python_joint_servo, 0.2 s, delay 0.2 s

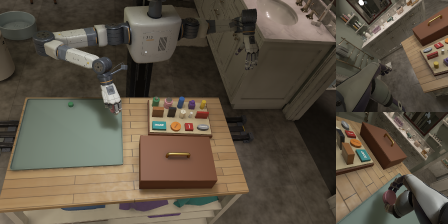R joints 106 87 -100 136 71 -66 44, 431 -301 120, 0 0 -100, 98 18 0, 35, tips 15 22 124, 24 71 125, 6 73 125, -10 43 56, -22 42 50. L joints 95 88 -51 122 93 -96 33, 400 391 299, 0 0 -100, -100 0 0, 96, tips 15 12 123, 21 -106 124, 4 -106 125, -13 -107 122, -28 -104 102. Torso joints 624. Base. Camera 1244 -475 1153, -55 32 -77, 33 93 15
right.servo_j([1.853, 1.513, -1.741, 2.374, 1.231, -1.148, 0.763])
right.gripper.move(0.035)
right.move_thumb(0.015, 0.022, 0.124)
right.move_index(0.024, 0.071, 0.125)
right.move_middle(0.006, 0.073, 0.125)
right.move_ring(-0.010, 0.043, 0.056)
right.move_little(-0.022, 0.042, 0.050)
left.servo_j([1.656, 1.535, -0.894, 2.122, 1.616, -1.681, 0.582])
left.gripper.move(0.096)
left.move_thumb(0.015, 0.012, 0.123)
left.move_index(0.021, -0.106, 0.124)
left.move_middle(0.004, -0.106, 0.125)
left.move_ring(-0.013, -0.107, 0.122)
left.move_little(-0.028, -0.104, 0.102)
torso.move(0.624)
base.move(0.000, 0.000, 0.000)

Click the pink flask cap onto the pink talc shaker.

right.servo_j([1.924, 1.200, -1.751, 2.383, 1.275, -1.149, 0.911])
right.gripper.move(0.020)
right.move_thumb(0.016, 0.041, 0.120)
right.move_index(0.023, 0.062, 0.123)
right.move_middle(0.006, 0.063, 0.122)
right.move_ring(-0.011, 0.043, 0.055)
right.move_little(-0.021, 0.042, 0.051)
left.servo_j([1.663, 1.526, -0.887, 2.112, 1.619, -1.695, 0.581])
torso.move(0.620)
